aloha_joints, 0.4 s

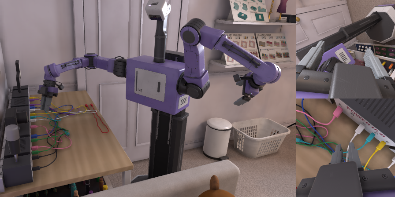R joints 99 100 80 114 -69 -78 18, 461 -461 99, 39 12 -91, 30 -95 0, 17. L joints 157 -6 -90 124 30 -119 63, 34 438 304, -48 -57 -67, 69 24 -69, 94. Torso joints 687. Base. Camera 1177 722 675, -77 -53 -36, -59 81 5
[2.734, -0.097, -1.567, 2.169, 0.531, -2.069, 1.098, 1.00, 1.722, 1.749, 1.402, 1.988, -1.197, -1.355, 0.316, 0.18, 0.687, 0.000, 0.000, 0.000]

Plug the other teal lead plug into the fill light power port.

[2.734, -0.097, -1.567, 2.169, 0.531, -2.069, 1.098, 1.00, 1.747, 1.760, 1.362, 1.976, -1.023, -1.349, -0.117, 0.18, 0.687, 0.000, 0.000, 0.000]
